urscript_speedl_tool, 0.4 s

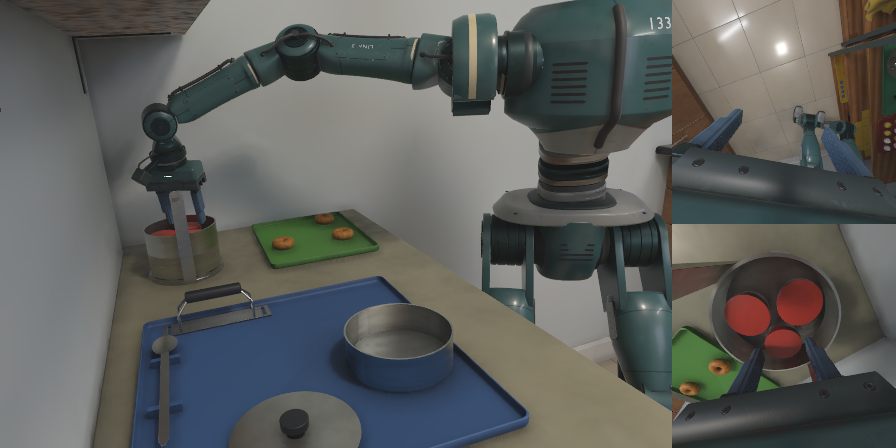R -336 281 990, 3 98 21, -99 -1 15, 57. L 753 147 493, 0 100 0, -98 0 20, 110. Base. Camera 388, -2 30 95, 100 7 0

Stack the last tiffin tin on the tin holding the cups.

speedl(in_tool([0.044, -0.086, -0.094, -0.11, 0.06, -0.50]), a=5) # right
rq_move(190) # right
speedl(in_tool([0.000, 0.000, 0.000, 0.00, 0.00, 0.00]), a=5) # left
rq_move(0) # left
set_base([0.000, 0.000, 0.000])
